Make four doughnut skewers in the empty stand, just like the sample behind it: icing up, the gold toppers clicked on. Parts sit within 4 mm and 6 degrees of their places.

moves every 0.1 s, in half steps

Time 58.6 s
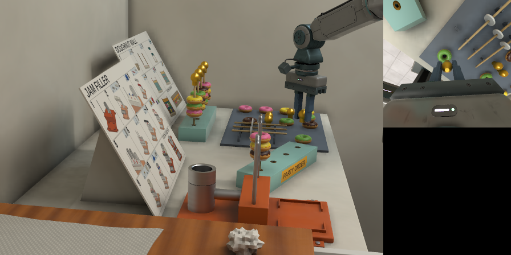C516 R580603644500600500435500576025e636513584

R456448408500502500500e541504472
R457452404e534508475
R459452404498502500500e528508478
R461452405498504500500e521510481
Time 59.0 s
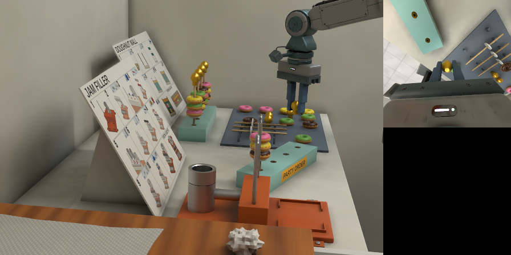C516 R572593624500600500436500577025e644514578

R459452404
R457452404
R459452404500502502500
R459454404
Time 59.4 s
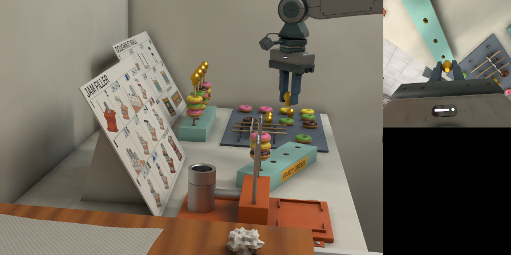C516 R563582604500600500438500578025e646516576

R459456402498502500500e485518495
R457462402498502500500
R455470402
R459478404498502500500
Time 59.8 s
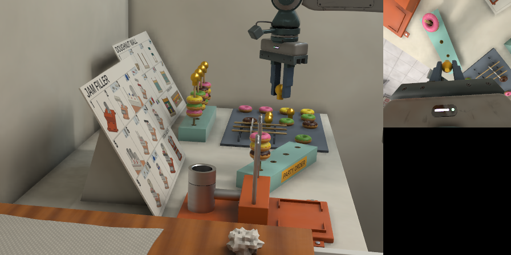C516 R555575586500600500439500579025e641520576

R461486413
R470494434
R481500456
R491500478
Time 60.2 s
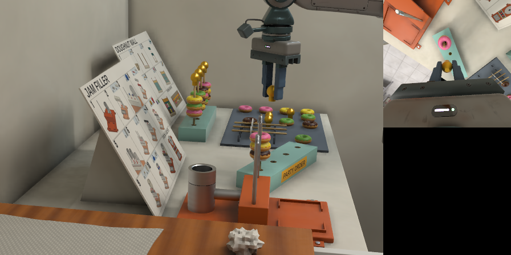C516 R548572569501600500439500579025e634524577

hold
hold
hold
hold
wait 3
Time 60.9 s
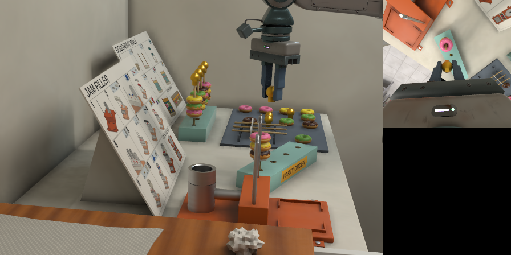C516 R548572568500600500439501579025e634524577

hold
R492504497e492514497
R485508492e486518500
R476516484502502500500
